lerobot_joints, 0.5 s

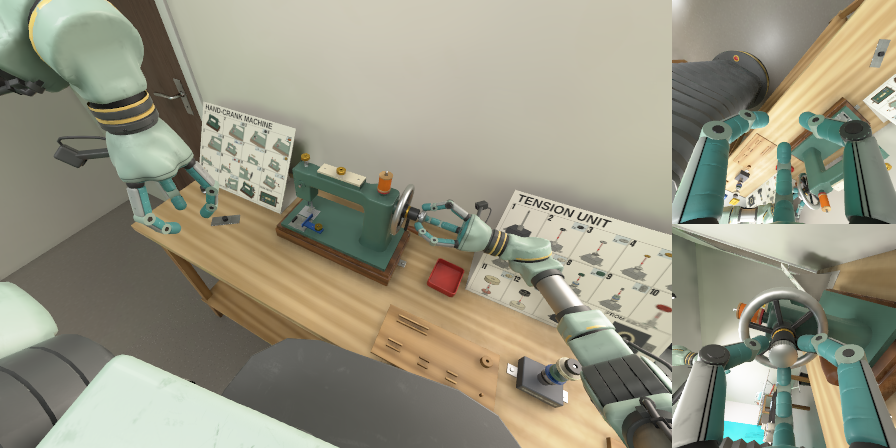R joints 45 24 -46 59 -61 70 -101, 606 -33 214, 17 99 0, -25 4 -97, 38, tips 0 -28 147, 24 13 147, -22 13 147. L joints 140 74 -115 132 -107 123 74, 305 349 397, -1 0 -100, 50 86 -1, 40, tips 0 28 146, 24 -14 147, -24 -14 146. Torso joints 465. Base. Head 19 48. Camera 101 27 700, 63 22 -74, 32 -95 0
{"right_j1.pos": 45.1, "right_j2.pos": 23.9, "right_j3.pos": -46.2, "right_j4.pos": 58.9, "right_j5.pos": -60.6, "right_j6.pos": 69.7, "right_j7.pos": -100.9, "right_grip.pos": 26, "right_thumb_x.pos": 0.0, "right_thumb_y.pos": -28.0, "right_thumb_z.pos": 147.0, "right_index_x.pos": 24.0, "right_index_y.pos": 12.6, "right_index_z.pos": 146.6, "right_middle_x.pos": -21.8, "right_middle_y.pos": 12.7, "right_middle_z.pos": 147.0, "left_j1.pos": 140.5, "left_j2.pos": 74.4, "left_j3.pos": -115.1, "left_j4.pos": 132.0, "left_j5.pos": -107.2, "left_j6.pos": 123.2, "left_j7.pos": 73.8, "left_grip.pos": 28, "left_thumb_x.pos": 0.0, "left_thumb_y.pos": 28.0, "left_thumb_z.pos": 146.1, "left_index_x.pos": 24.2, "left_index_y.pos": -14.1, "left_index_z.pos": 146.6, "left_middle_x.pos": -24.0, "left_middle_y.pos": -13.6, "left_middle_z.pos": 146.4, "t1.pos": 465.3, "forward.pos": 0.0, "left.pos": 0.0, "turn_left.pos": 0.0, "pan.pos": 18.9, "tilt.pos": 47.7}

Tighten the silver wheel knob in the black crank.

{"right_j1.pos": 43.3, "right_j2.pos": 22.6, "right_j3.pos": -41.4, "right_j4.pos": 59.4, "right_j5.pos": -66.4, "right_j6.pos": 71.4, "right_j7.pos": -145.2, "right_grip.pos": 11, "right_thumb_x.pos": 0.0, "right_thumb_y.pos": -23.5, "right_thumb_z.pos": 146.9, "right_index_x.pos": 16.6, "right_index_y.pos": 10.0, "right_index_z.pos": 146.7, "right_middle_x.pos": -19.1, "right_middle_y.pos": 11.2, "right_middle_z.pos": 147.2, "left_j1.pos": 140.5, "left_j2.pos": 74.5, "left_j3.pos": -115.1, "left_j4.pos": 132.0, "left_j5.pos": -107.2, "left_j6.pos": 123.2, "left_j7.pos": 73.8, "left_grip.pos": 28, "left_thumb_x.pos": 0.0, "left_thumb_y.pos": 27.5, "left_thumb_z.pos": 146.1, "left_index_x.pos": 24.3, "left_index_y.pos": -14.2, "left_index_z.pos": 146.6, "left_middle_x.pos": -23.4, "left_middle_y.pos": -13.9, "left_middle_z.pos": 146.4, "t1.pos": 465.3, "forward.pos": 0.0, "left.pos": 0.0, "turn_left.pos": 0.0, "pan.pos": 18.9, "tilt.pos": 47.7}
